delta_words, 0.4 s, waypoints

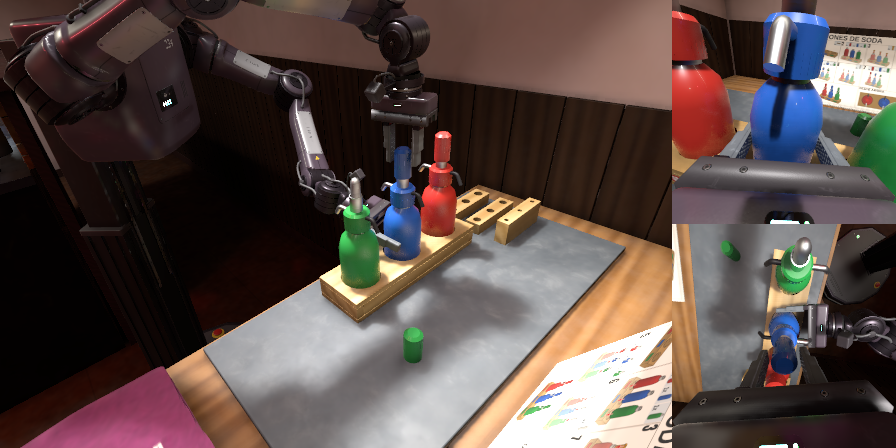R 106 300 705, 0 100 0, -81 0 58, 44. L 110 482 702, 78 21 -59, -60 0 -80, 78. Base. Camera 585, -4 53 85, 100 8 0

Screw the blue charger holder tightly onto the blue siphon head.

R right 0 ccw 49 L away 1 tipaway 0 close 17 B500500500
